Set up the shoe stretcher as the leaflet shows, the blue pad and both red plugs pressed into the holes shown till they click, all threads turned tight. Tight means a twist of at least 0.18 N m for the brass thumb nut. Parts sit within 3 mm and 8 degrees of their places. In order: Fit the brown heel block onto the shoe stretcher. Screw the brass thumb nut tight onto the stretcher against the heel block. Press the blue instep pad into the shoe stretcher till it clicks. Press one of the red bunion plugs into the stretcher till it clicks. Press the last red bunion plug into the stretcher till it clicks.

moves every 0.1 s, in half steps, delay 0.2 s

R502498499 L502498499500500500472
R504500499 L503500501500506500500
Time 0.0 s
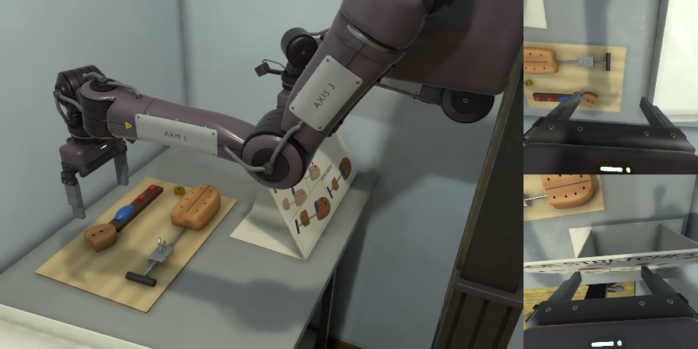C530 R520625504500600500542500591110e600583472 L427625443500600500458500409110e507576405

R506500498500502500500 L501502502500516500500
R513498494500504500500 L498508507500538500500
R520498489500506500500 L494516515500566500500
R523500488500508500500 L492522520500584500500
R525500487500508500500 L490528522501594502500
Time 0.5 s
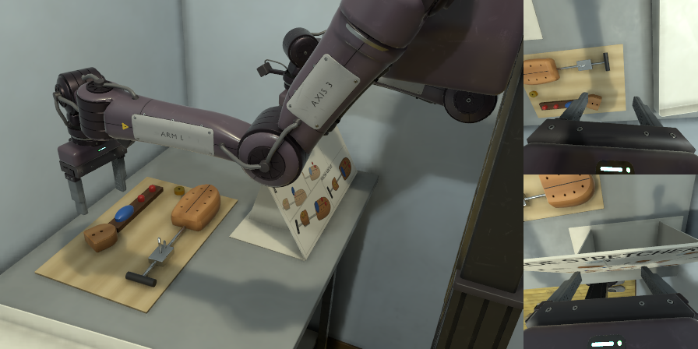C530 R521625503500600500544500590110e601582471 L426627444500600500439500421082e506576405

R527500485500508500500 L491532524501596502500
R527498485500508500500 L490534522500596500500
R527498485500508500500 L490534522500596500500
R527500485500508500500 L490534522502596499500
R525500487500508500500 L492528520502594499500
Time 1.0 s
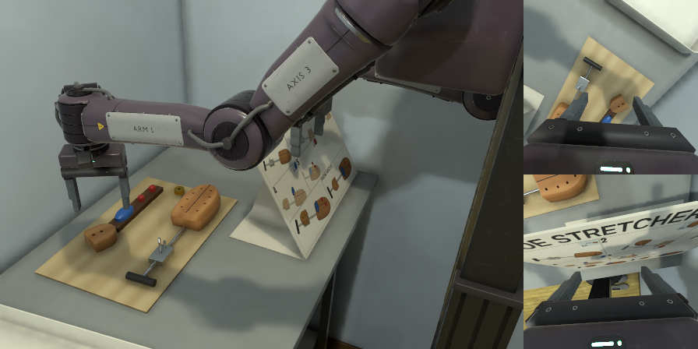C530 R529625499500600500552500586110e611579470 L423637451500600499400500508082e492566404

R523500488500508500500 L492522520500590500500
R522500491500506500500 L494516515501570502500
R515500495500504500500 L497506509501544502500
L501500504500520500500
R503500497 L503498501500506500500
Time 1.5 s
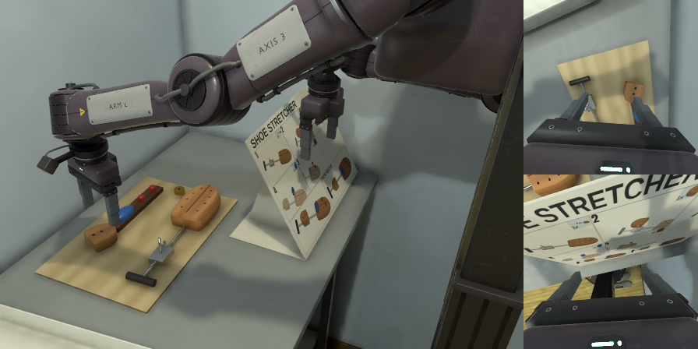C530 R534625497500600500557500582110e618577471 L420644456500600500430500572082e483555409

hold
hold
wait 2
L504496499
R504498499 L508494498
hold
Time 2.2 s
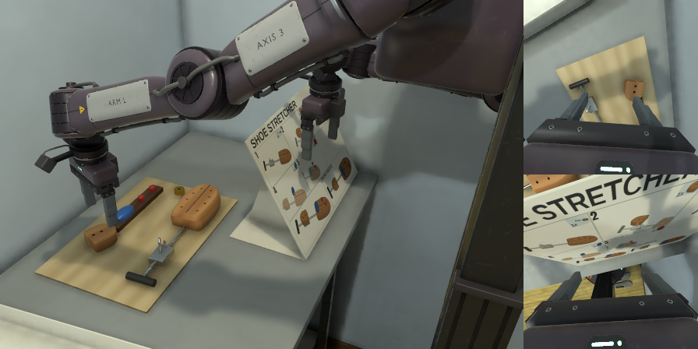C530 R534625496500600500557500582110e618577471 L420644456500600500432500574082e483555409

R504498499
hold
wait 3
L503496497 B500500499
L504496492 B500500498
L503498491500498500500 B500500497
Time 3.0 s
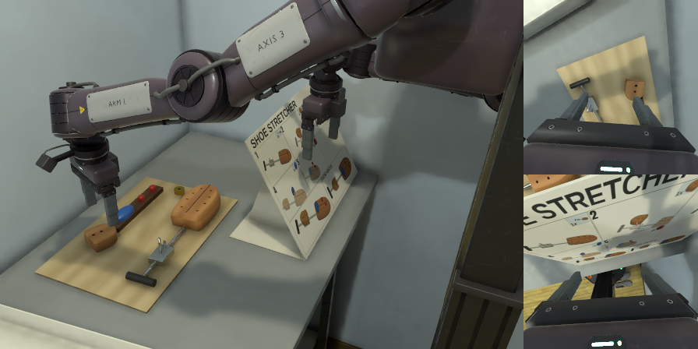C530 R534625496500600500557500582110e618577471 L420643456500600500432500574082e483555408

L503498489 B500500496
L503498489500498500500 B500500495
L502498487 B500500494
L501498485501498502500 B500500493
L502498480501496502500 B500500492
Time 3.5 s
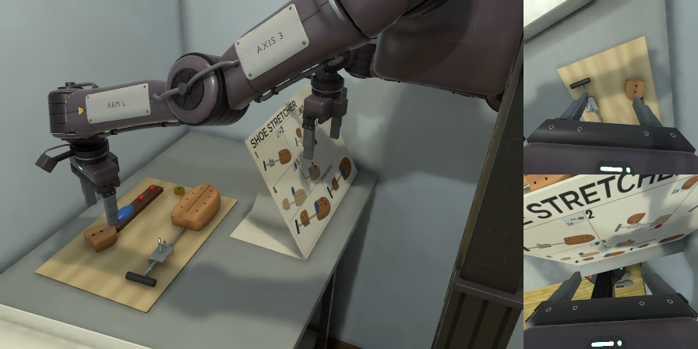C530 R535625497500600500559500581110e619577470 L420643456500600500433500574082e483556408

L501498478500496500500 B500500492
L501498478502496499500 B500500491
L500498477502496499500 B500500490
L499498475500496500500 B500500488
L500496472500494500500 B500500488
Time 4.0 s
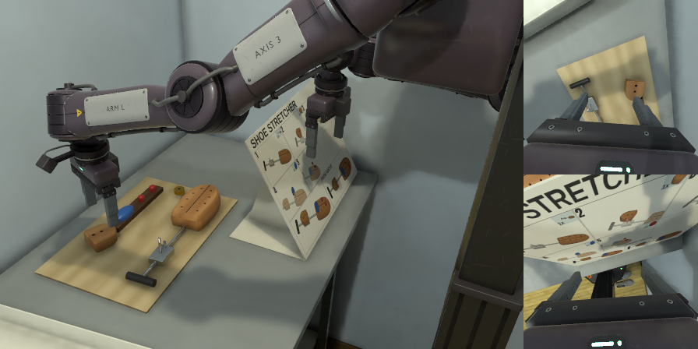C530 R538625498500600500561500579110e620577469 L420643455500600501432499574082e483559406

L499498470500494500500 B500500487
L500498468500494500500 B500500486
L500498468500494500500 B500500485
L498498464500494500500 B500500485
L497498464500494500500 B500500485
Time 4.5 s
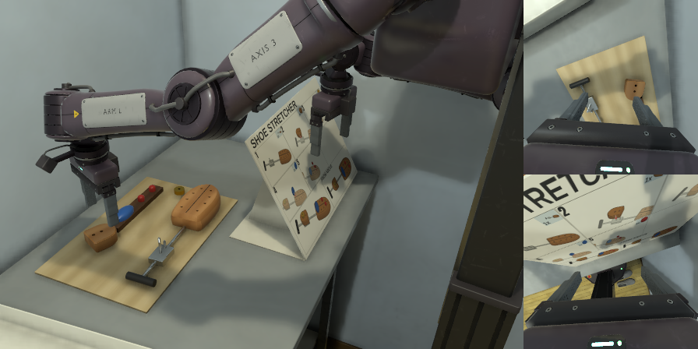C530 R541625500500600500565500576110e622577467 L421643456500600500432500573082e482561406

L499498463500494500500 B500500484
L499498461500494500500 B500500482
L498498459500492500500 B500500482
L498498456498492501500 B500500481
L497498456500492500500 B500500481
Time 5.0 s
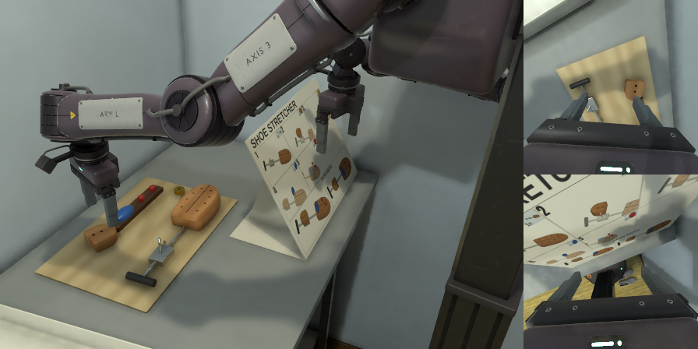C530 R546625503500600500570500571110e624577464 L420643455500600501432500573082e481563405

L498498455500492500500 B500500480
L498498455500492500500 B500500480
L498498453500492500500 B500500479
L499498452500492500500 B500500478
L497498450500492500500e507508477 B500500478
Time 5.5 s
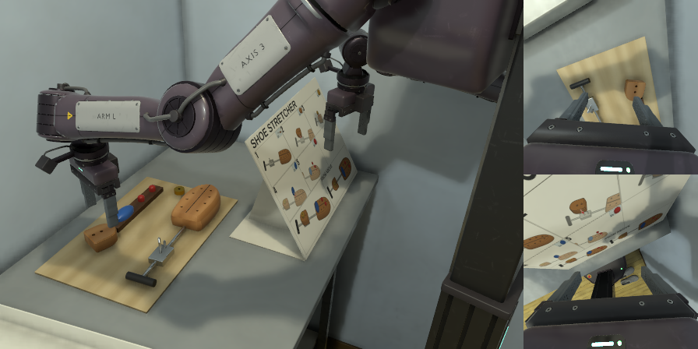C530 R551625505500600500575500566110e626577460 L420643455500600501432499573082e479565405

L496496450499490498500 B500500478
L497498449500490500500 B500500477
L498498448498490501500 B500500477
L497498448500490500500 B500500477
L495498446500490500500 B500500476
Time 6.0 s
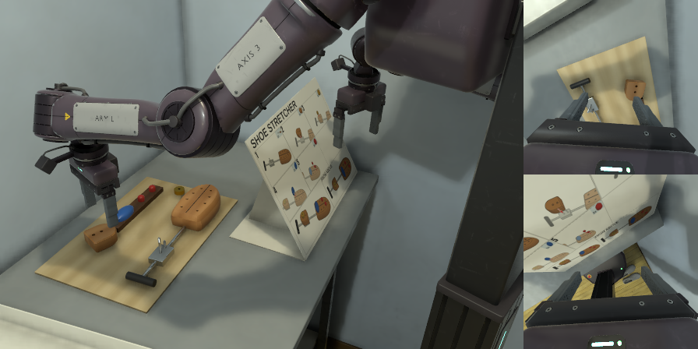C530 R557625507500600500581500559110e628577456 L421643455500600500432500573082e479567405

L498498446500492500500 B500500476
L497498446500492500500 B500500476
L497498444500490500500 B500500475
L496498445500490500500 B500500475
L495498445500490500500 B500500475
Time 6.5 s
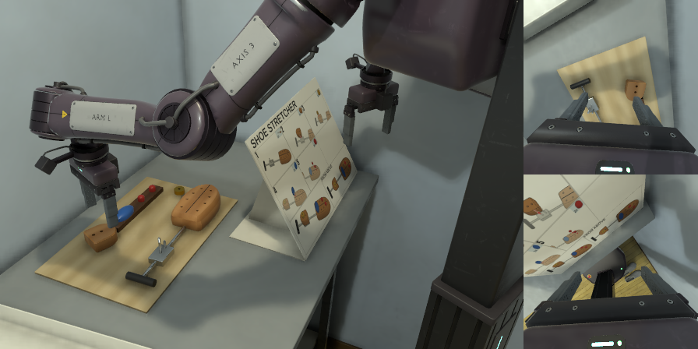C530 R564625509501600500585500552110e630577453 L420643455500600500432500573082e478568405

L496498443500490500500 B500500475
L497498443499490501500 B500500475
L496498443500490500500 B500500476
L495498444500490500500 B500500475
L496496445500490500500e508502473 B500500475
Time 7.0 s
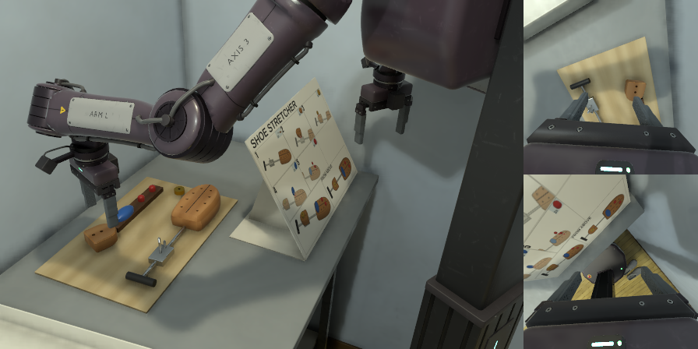C530 R572625510501600500590500543110e632577447 L420644455500600500432500573082e476568405

L497498445498490499500 B500500475
L498498443500490500500 B500500476
L497498443499490502500 B500500476
L497498445500490500500 B500500476
L495498446500490500500 B500500476
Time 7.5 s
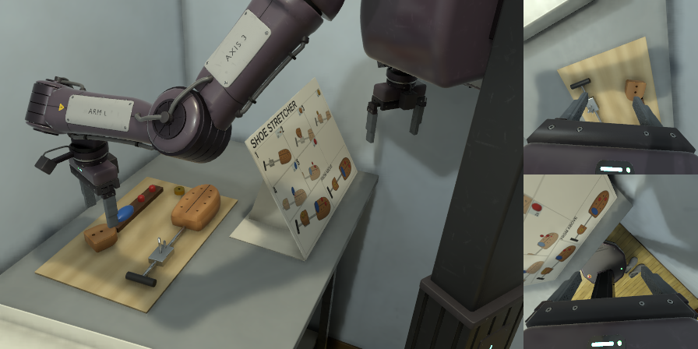C530 R580625511501600500594500534110e633577442 L421643455500600500432500573082e476568405

L497498446500490500500 B500500476
L497498447500490500500 B500500476
L496498447500492500500 B500500477
L497498448500492500500 B500500478
L496498449500490500500 B500500478
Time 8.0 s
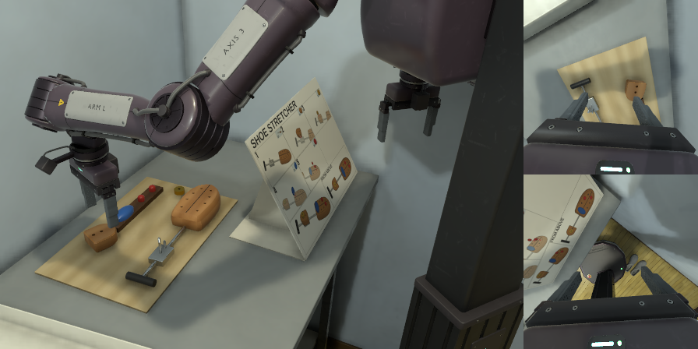C530 R586625510501600500597500526110e633577438 L421643455500600500432500573082e475567405

L496498451500490500500 B500500478
L497498452499492502500 B500500478
L498498453499492502500 B500500479
L497498453500492500500 B500500480
L496498453500492500500e510498480 B500500481
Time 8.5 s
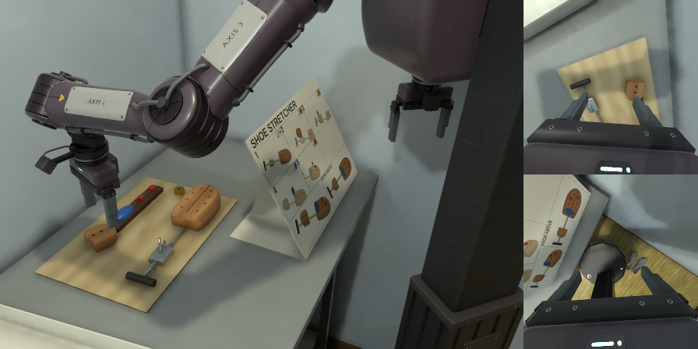C530 R593625510500600500599500517110e634577432 L420643455500600500432500573082e475565405

L497498454500492500500e511500481 B500500481
L500498458500494500500 B500500481
L498498460500494500500 B500500482
L498498460500492500500 B500500483
L496498462500492500500 B500500484
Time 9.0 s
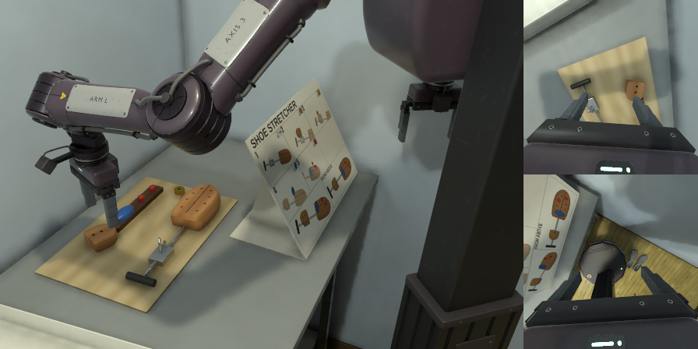C530 R599625508500600500600500510110e634577429 L421643455500600500432500573082e476564406

L497498464500494500500 B500500484
L498498465500494500500 B500500485
L499498468499494502500 B500500486
L500498470499496502500 B500500487
L500498470500496500500 B500500487
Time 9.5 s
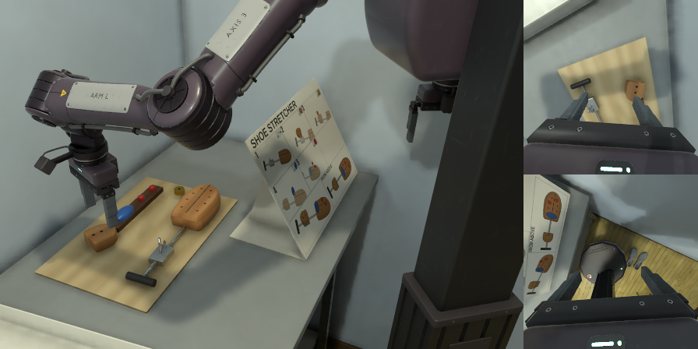C530 R603625507500600500600500504110e633577426 L420643455500600500432500573082e476563407

L499498472500496500500 B500500488
L498498474500496500500 B500500489
L499498477500496500500 B500500490
L501498477500496500500 B500500491
L499498481500496500500 B500500492
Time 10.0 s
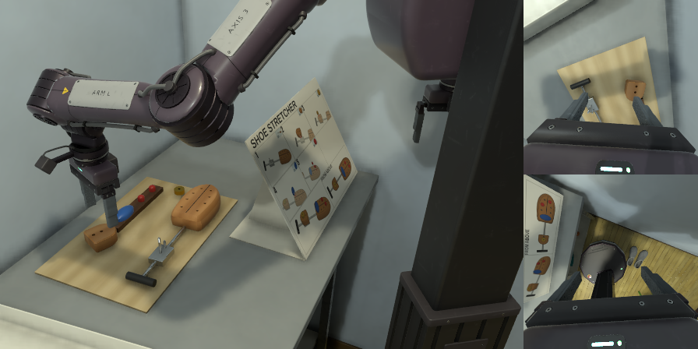C530 R607625506500600500600500499110e633577423 L420643455500600500432500573082e477562408

L501498484 B500500493
L500498484500498500500 B500500493
L502498486500498500500 B500500494
L501498490500498500500 B500500496
L500498492500498500500 B500500497
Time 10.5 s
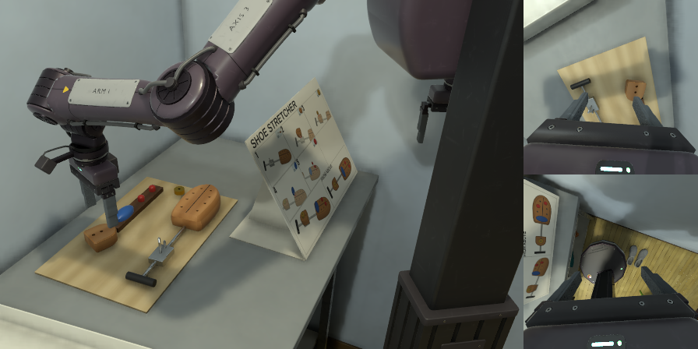C530 R609625505500600500600500497110e633577422 L420643455500600500432500573082e477561409

L502498492 B500500497
hold
L503498497
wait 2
L495510511e485492509
L487522526e472488522
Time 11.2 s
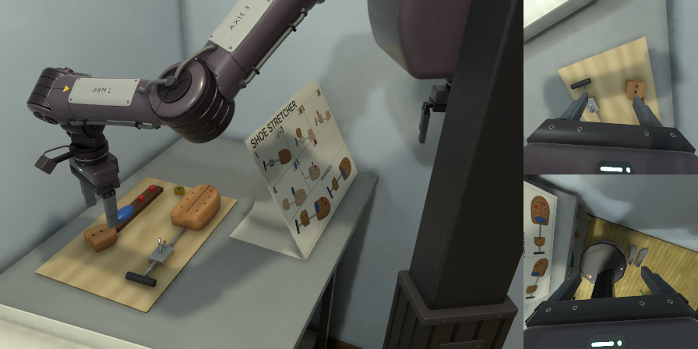C530 R609625505500600500600500496110e632577421 L420643455500600500432500573082e477561409

L479532542e468496543
L472542555
L468548560
L471548557
L482546539500498502500
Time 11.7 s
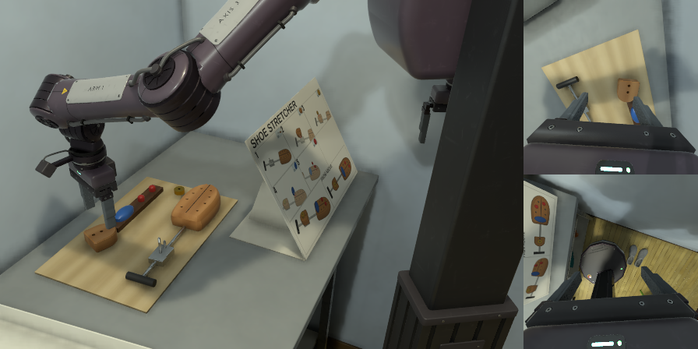C530 R609625505500600500600500496110e633577421 L415652465501600500432500573082e469560423

L491542518
L499528504
L502512499
L502504499
hold
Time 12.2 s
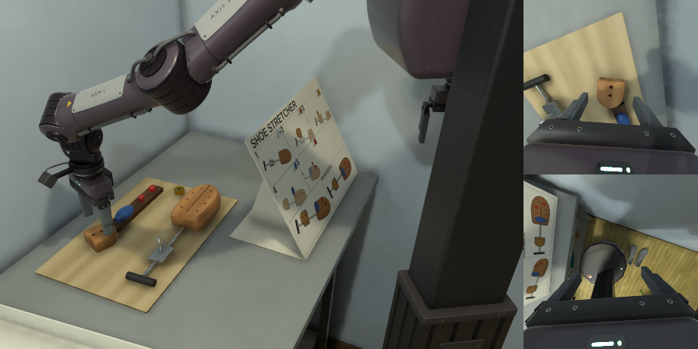C530 R609625505500600500600500496110e633577421 L411663473500600499431501573082e467561434

hold
hold
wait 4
L504498501
hold
hold
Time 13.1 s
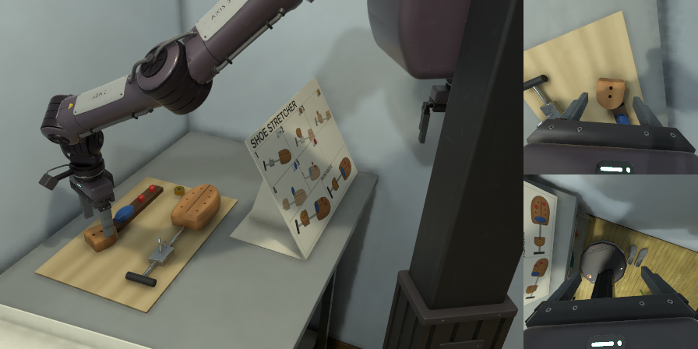C530 R609625505500600500600500496110e633577421 L411664473500600500431500573082e467562434

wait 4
L503500497
L503506497502502500500
L503516497502504500500
L503524497
L502526499
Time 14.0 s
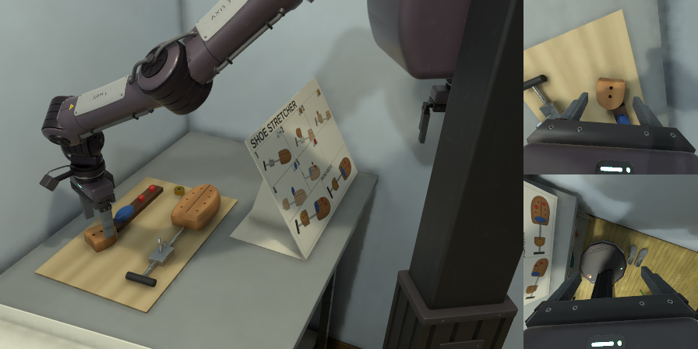C530 R609625505500600500600500496110e633577421 L411665473500600500432500574082e467562435

L502524499500500500466
L502514499
L502506499
hold
hold
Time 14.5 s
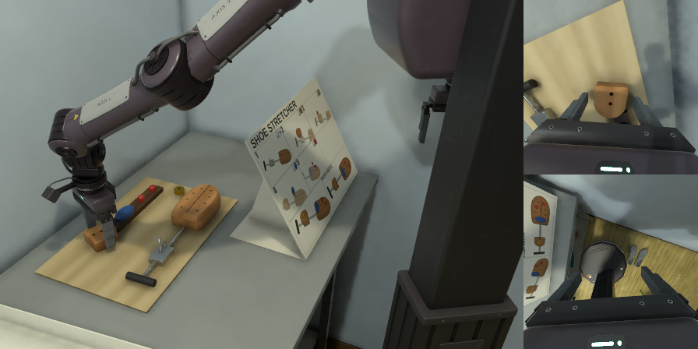C530 R609625505500600500600499496110e633577421 L411672473500600500433500574082e467562440

hold
hold
hold
hold
L503484497
L503468497500502500500
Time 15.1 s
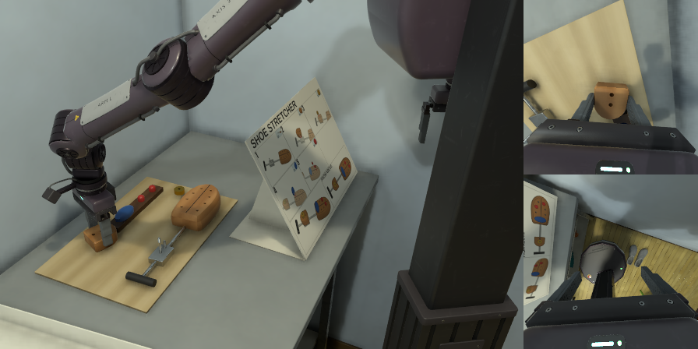C530 R609625505501600500600499496110e633577421 L411672473500600500433500574057e467562440

L503440497500504500500
L509418498500512500500
L520424493500536500500e498484444
L532446488500560500500e501484449
L541472486500580500500
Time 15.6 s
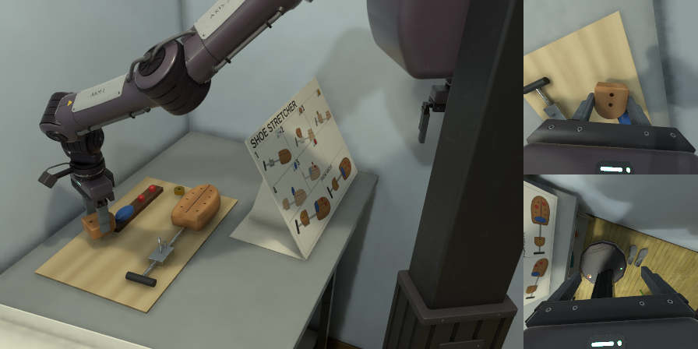C530 R609625505501600500600499496110e632577421 L412658472499600500439499579057e467560427

L545490485500590498500
L548498483500592498500
L548498483500592500500
L546498483500592500500e494472466
L546498483500592500500e495472470
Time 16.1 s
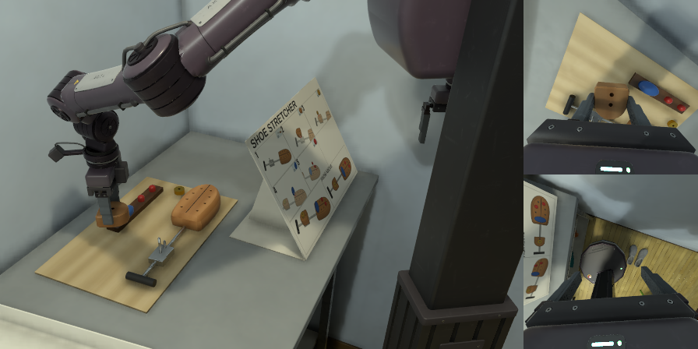C530 R609625505500600500600499496110e633577421 L422653469500600500505500600057e466554417

L545498485502592500500
L547498485500592500500
L548498483500592500500
L546498483500592500500
L546500483500592500500e487464493
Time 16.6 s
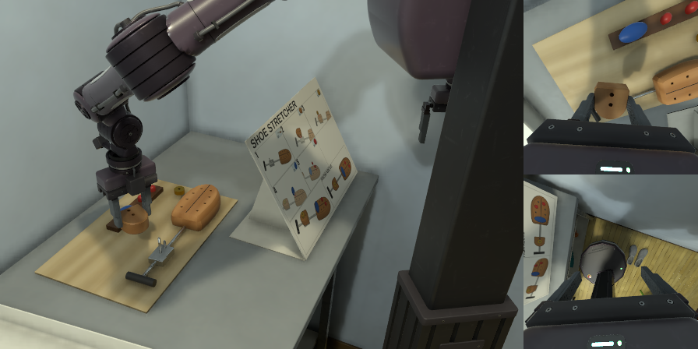C530 R609625505500600500600500496110e632577421 L435653465500600500586500552057e463542408

L545502485500590500500
L539504485500576500500
L530506489500558498500
L518504494500534498500
L507500498500512500500
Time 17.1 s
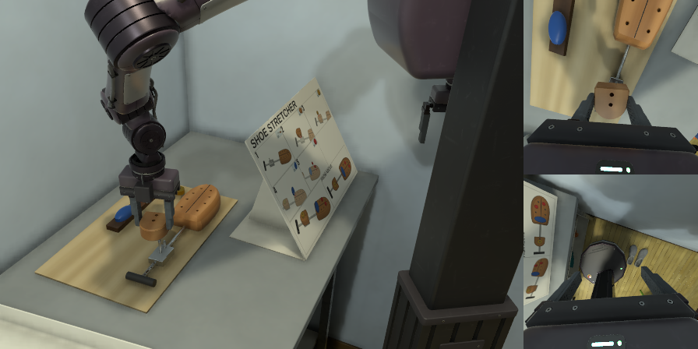C530 R609625505500600500600500496110e633577421 L447655460500600500597500474057e459533408

hold
hold
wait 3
L500502500
L498506500
L498508500
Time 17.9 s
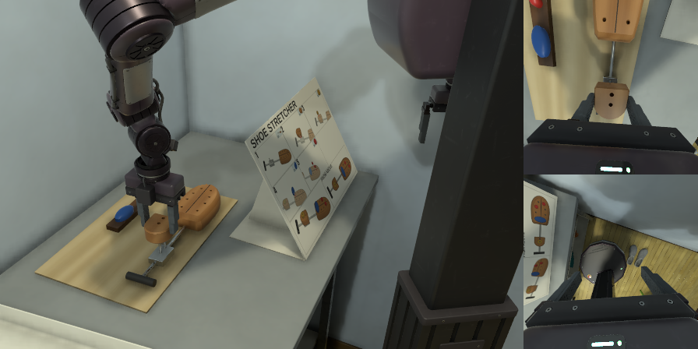C530 R609625505500600500600499496110e633577421 L448655460500600500594500465057e458532408

L500508498
L502506499
L503506497
hold
hold
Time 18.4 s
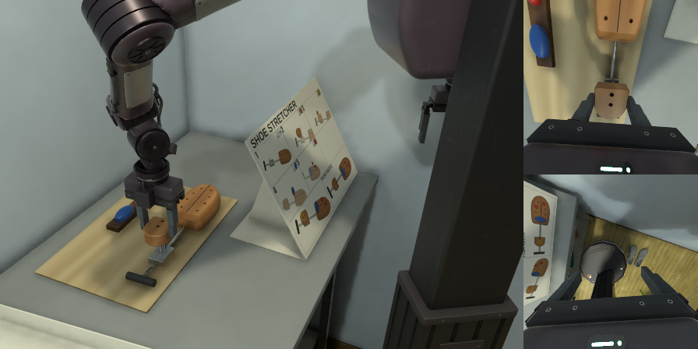C530 R609625505501600500600499496110e633577421 L447658460500600500594500465057e458534410

L502498499
hold
L502500499
L502504499
L502510499
L502516499
L502520500
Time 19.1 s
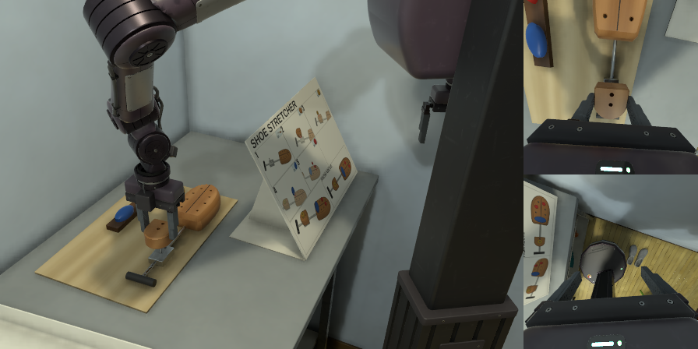C530 R609625505500600500600500496110e633577421 L447660460500600500594500465057e459535410

L502520500502500500500
L502520499
L502518499
L502514499
L502510500
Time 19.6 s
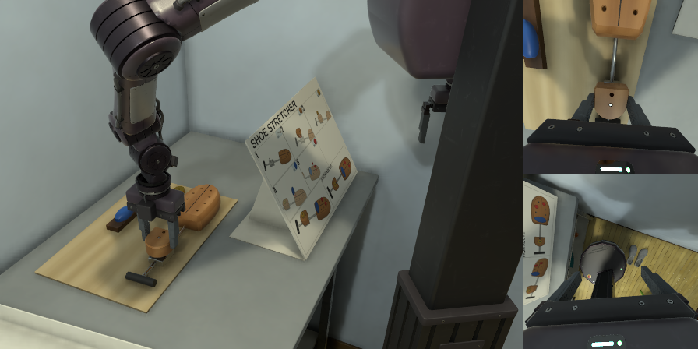C530 R609625505500600500600499496110e633577421 L447666460500600500594500465057e460540411

L502508500
L502504500
hold
hold
L503498497500500500512
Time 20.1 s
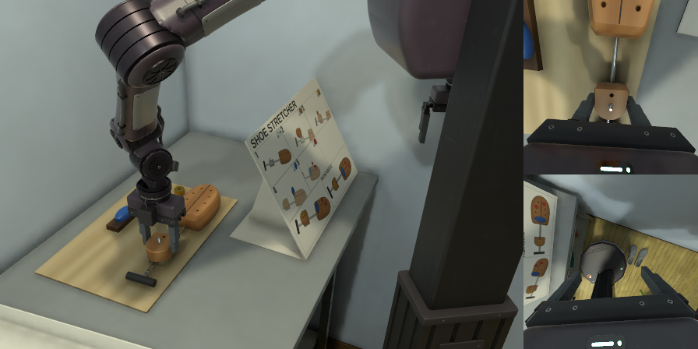C530 R609625505500600500600500496110e633577421 L447668460500600500594500465057e461542412

hold
hold
hold
hold
hold
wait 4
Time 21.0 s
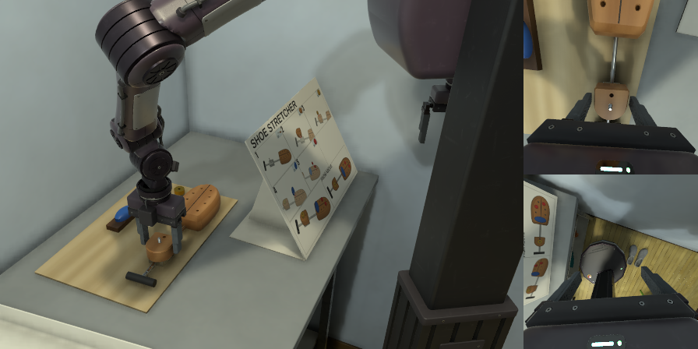C530 R609625505500600500600499496110e633577421 L447668460500600500594500465069e461542412

L500492500
L500482500500500500474
L502464500e492474490
L501452504500494500500
L503460528500472500500
L503474554500450500500
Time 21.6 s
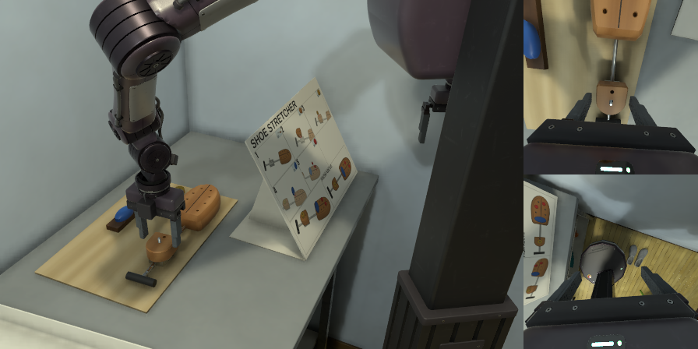C530 R609625505500600500600500496110e632577421 L447661461500600500594500466064e459537410

L501486583500428500500
L503496600500410500500e525582546
L503498608500404500500e532590560
L505498609500402500500e533584574
L503498608500402500500e534574585
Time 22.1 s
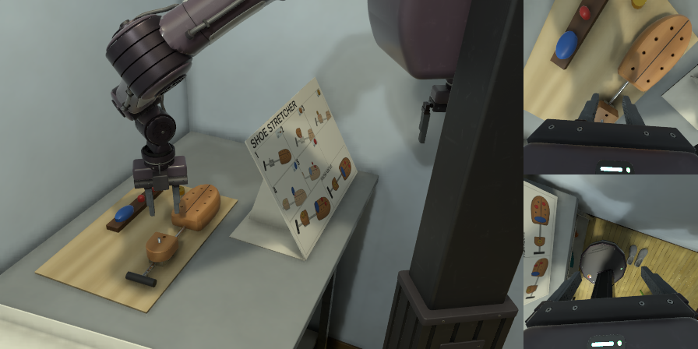C530 R609625505501600500600499496110e633577421 L447658484500600501593500536043e464553420

L503500608500402500500e538564594
L503508608500404500500e540552603
L504520606500406500500e541540605
L504530590500420502500
L504534567500438502500
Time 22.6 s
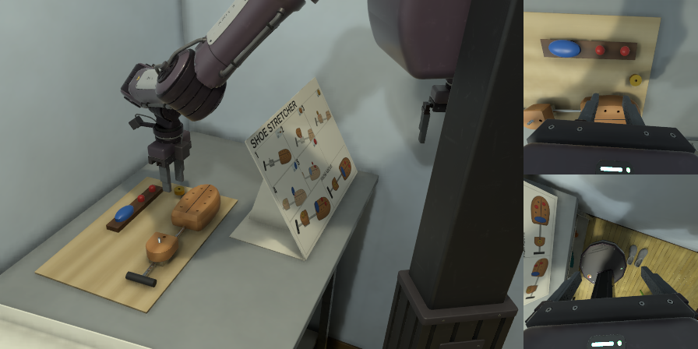C530 R609625505501600500600499496110e633577421 L448661514501600500527500596043e474569446

L501524535501464502500
L499512510501486502500
hold
hold
L500498500
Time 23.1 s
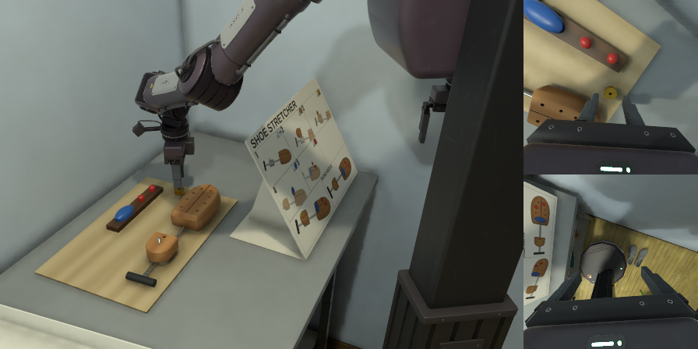C530 R609625505500600500600500496110e633577421 L448667523500600500497500600043e479571457

hold
hold
hold
hold
hold
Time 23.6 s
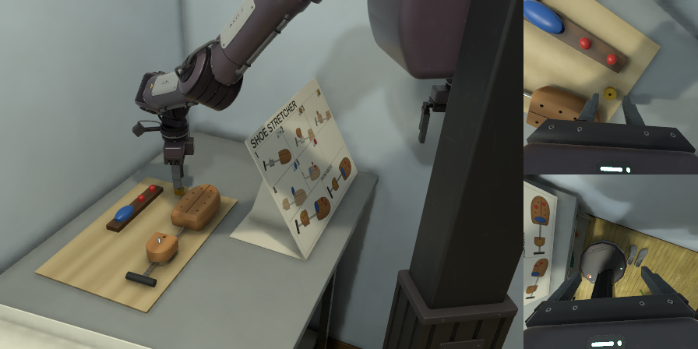C530 R609625505500600500600500496110e633577421 L448667524500600500497500600043e479571457

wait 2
L503502497
L503508497
L505516497
L505524497
L503528497
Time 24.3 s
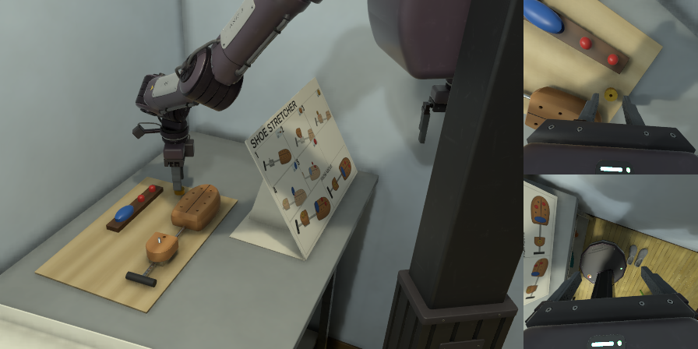C530 R609625505500600500600499496110e633577421 L448669523500600500497500600043e479571458

L502524499502500500469
L502514499
L503506497500500500500
hold
hold
